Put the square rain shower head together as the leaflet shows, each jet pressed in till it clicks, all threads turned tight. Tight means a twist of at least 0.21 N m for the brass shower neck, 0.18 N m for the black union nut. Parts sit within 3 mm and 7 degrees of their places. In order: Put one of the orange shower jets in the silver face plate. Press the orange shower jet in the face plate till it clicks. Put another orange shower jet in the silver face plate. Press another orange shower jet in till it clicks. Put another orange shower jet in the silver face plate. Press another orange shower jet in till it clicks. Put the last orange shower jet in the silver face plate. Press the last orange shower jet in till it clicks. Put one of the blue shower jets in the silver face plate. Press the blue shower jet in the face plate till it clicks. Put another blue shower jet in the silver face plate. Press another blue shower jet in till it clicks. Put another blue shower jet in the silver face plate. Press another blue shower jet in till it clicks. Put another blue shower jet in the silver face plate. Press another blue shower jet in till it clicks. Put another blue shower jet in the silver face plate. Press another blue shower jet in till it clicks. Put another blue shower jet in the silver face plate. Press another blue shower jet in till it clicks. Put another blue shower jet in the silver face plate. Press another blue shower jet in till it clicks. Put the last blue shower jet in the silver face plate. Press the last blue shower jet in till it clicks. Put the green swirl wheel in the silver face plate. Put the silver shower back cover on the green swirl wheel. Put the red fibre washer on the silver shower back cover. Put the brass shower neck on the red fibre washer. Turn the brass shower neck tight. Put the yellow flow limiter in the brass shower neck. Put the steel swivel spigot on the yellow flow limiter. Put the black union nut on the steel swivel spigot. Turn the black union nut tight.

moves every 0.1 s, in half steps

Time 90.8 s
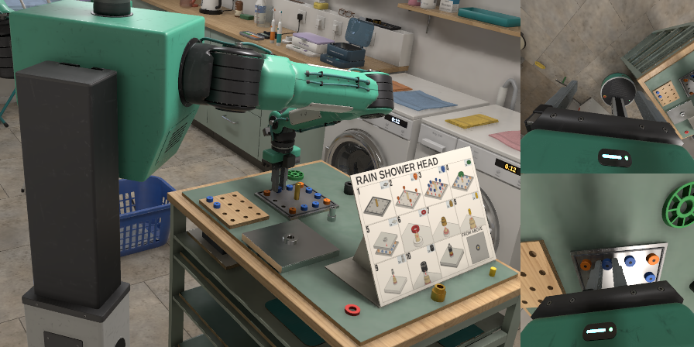C525 R528707673501600500575500566018e573607604 L397614711500600501597500474110e319571660

hold
hold
hold
hold
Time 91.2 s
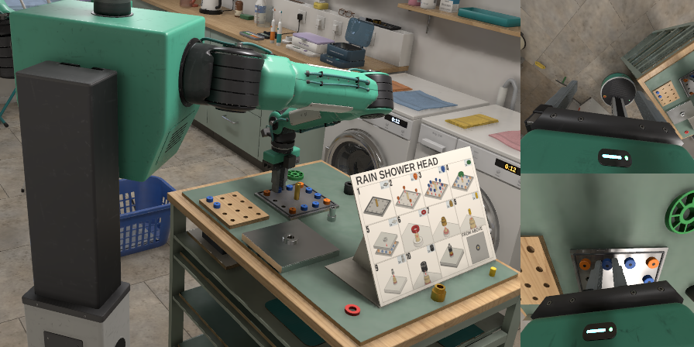C525 R528707673500600499572500569018e573607604 L398614711500600501597500474110e319571660

R502498498500500500510
R502498498500500500509
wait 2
R500496498
R500484498
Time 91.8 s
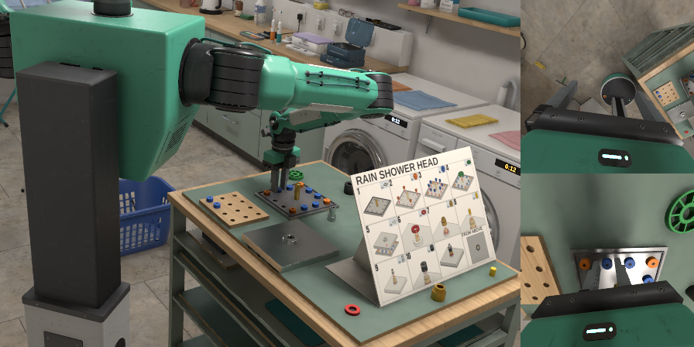C525 R528707673500600499572500569027e573607604 L397614711500600501597500474110e319571660

R500474498
hold
R499496496
hold
